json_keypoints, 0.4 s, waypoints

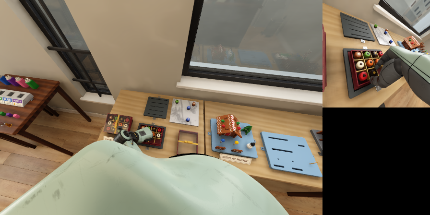R 234 352 50, 0 0 -100, 98 -19 0, 16, tips 19 32 149, 20 82 150, 8 51 85, -13 49 77. Base. Head 44 56. Camera 81 49 915, 40 39 -83, 69 -72 0
{"arm": {"points": [234.6, 352.2, 170.3, 216.7, 355.2, 50.3, 251.7, 348.4, 50.2], "thumb": [19.1, 32.0, 148.7], "index": [19.9, 82.0, 150.5], "middle": [8.2, 51.3, 85.1], "ring": [-13.3, 48.6, 77.2]}, "base": [0.0, 0.0, 0.000], "head": [0.767, 0.979]}

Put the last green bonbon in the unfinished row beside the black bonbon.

{"arm": {"points": [238.7, 351.4, 190.4, 221.3, 354.9, 70.4, 256.3, 348.2, 70.5], "thumb": [19.3, 32.8, 148.7], "index": [19.7, 81.4, 150.4], "middle": [8.3, 51.9, 89.2], "ring": [-13.3, 48.1, 79.2]}, "head": [0.764, 0.979]}
